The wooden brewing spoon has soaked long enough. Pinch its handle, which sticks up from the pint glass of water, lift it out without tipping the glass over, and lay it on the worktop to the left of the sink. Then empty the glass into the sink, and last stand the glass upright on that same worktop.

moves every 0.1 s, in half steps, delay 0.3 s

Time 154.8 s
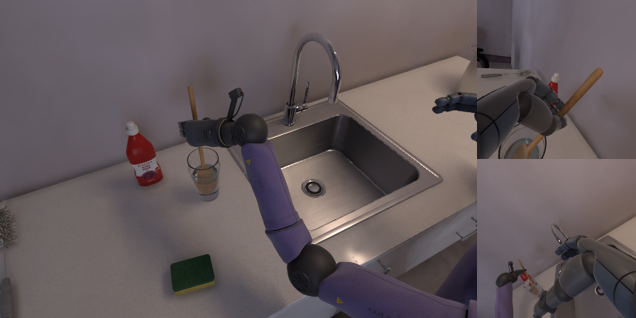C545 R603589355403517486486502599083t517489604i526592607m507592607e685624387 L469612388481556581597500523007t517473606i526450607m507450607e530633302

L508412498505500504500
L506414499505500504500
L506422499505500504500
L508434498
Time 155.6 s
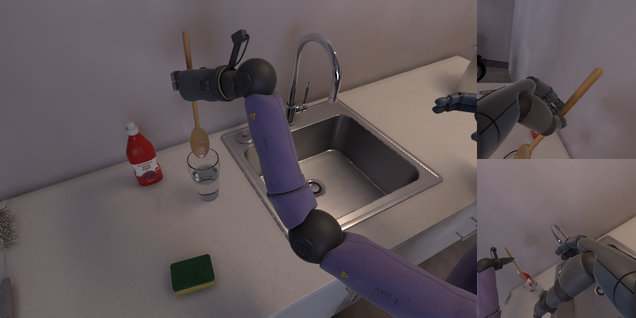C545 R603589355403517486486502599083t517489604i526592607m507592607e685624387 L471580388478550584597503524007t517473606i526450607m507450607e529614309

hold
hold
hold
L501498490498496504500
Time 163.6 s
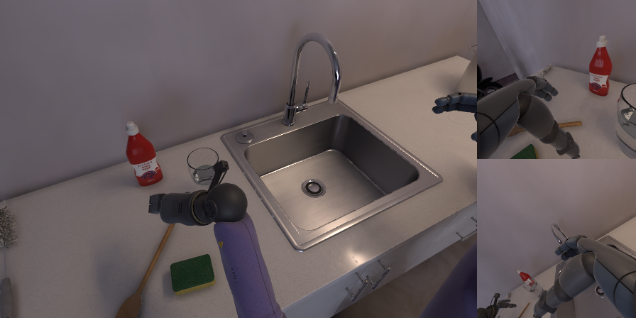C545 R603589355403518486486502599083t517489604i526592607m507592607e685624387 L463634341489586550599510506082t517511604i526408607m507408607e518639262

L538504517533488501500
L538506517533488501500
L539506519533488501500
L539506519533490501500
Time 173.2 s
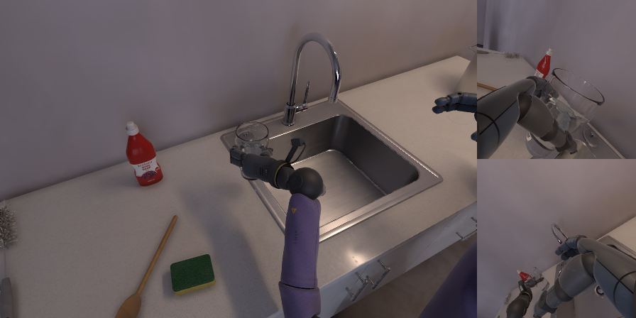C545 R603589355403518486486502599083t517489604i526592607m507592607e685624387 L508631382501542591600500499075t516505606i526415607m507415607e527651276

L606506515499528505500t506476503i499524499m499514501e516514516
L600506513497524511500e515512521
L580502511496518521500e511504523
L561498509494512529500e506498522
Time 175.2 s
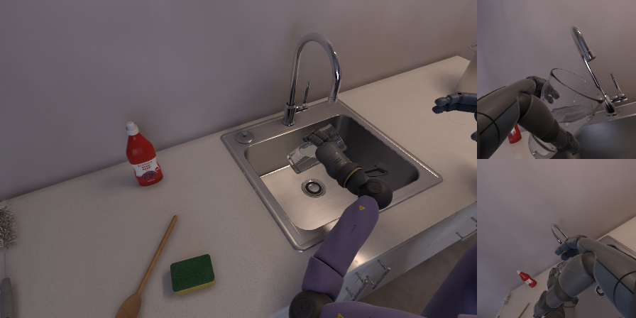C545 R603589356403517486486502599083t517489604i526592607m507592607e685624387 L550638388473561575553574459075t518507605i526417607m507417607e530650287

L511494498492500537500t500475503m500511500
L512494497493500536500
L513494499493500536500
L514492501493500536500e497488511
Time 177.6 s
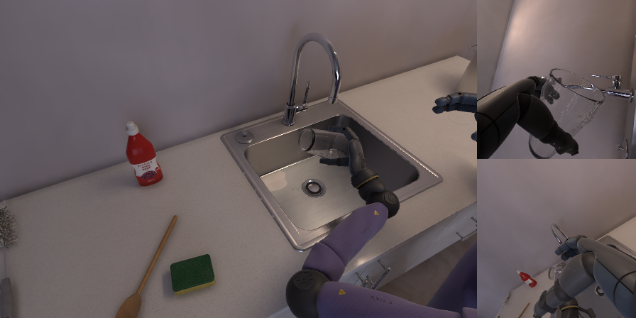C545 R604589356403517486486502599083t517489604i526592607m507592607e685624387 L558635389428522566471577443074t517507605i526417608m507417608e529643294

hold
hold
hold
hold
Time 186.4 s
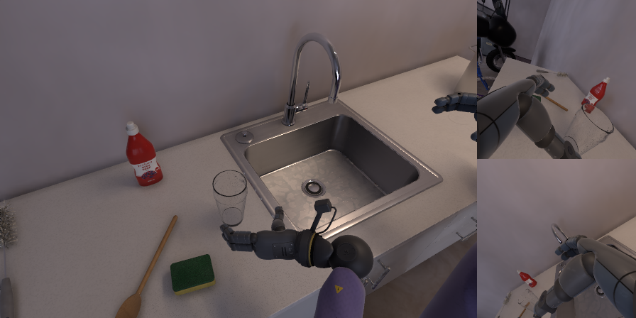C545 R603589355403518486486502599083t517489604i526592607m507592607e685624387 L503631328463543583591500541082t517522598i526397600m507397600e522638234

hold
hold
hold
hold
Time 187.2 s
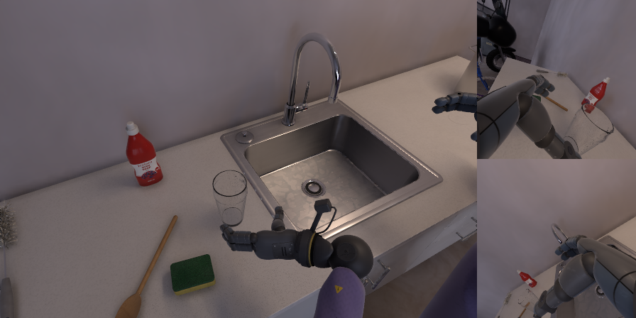C545 R603589355403518486486502599083t517489604i526592607m507592607e685624387 L503631328463542583591500541082t517522598i526397600m507397600e522638234

hold
hold
hold
hold
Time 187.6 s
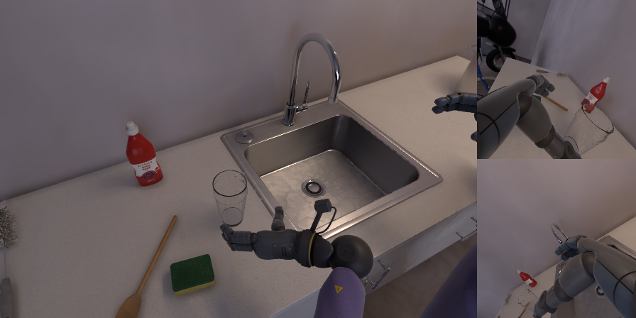C545 R603589355403518486486502599083t517489604i526592607m507592607e685624387 L503631328463542583591500541082t517522598i526397600m507397600e522638234

done
